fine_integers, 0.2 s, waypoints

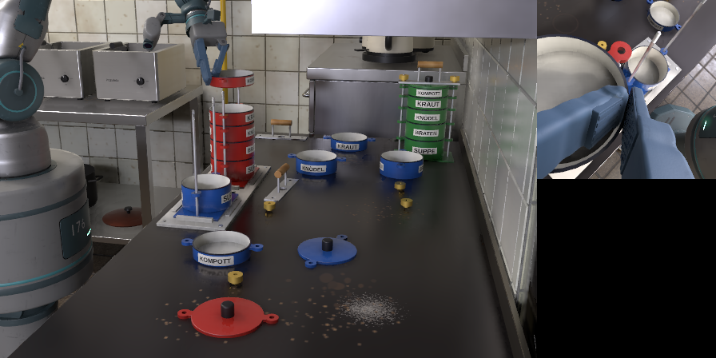R 408 260 265, 29 -59 -75, -89 -46 2, 2. Base. Camera 737 -1196 505, -12 94 -32, 99 13 0
40771,25952,26541,22514,-13576,8322,173,0,0,0

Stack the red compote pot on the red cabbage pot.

40657,25954,25092,22526,-13607,8291,0,3,16,0
